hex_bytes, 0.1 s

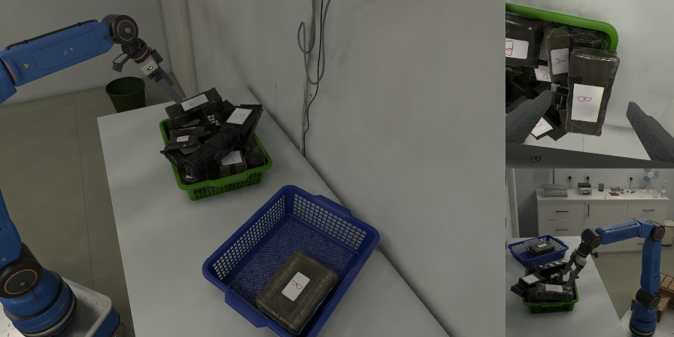R -284 656 1125, 43 88 19, -39 -1 92, 116. Camera 886, 0 67 74, 100 1 0

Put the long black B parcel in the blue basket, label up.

7EE7FF86C800800800180
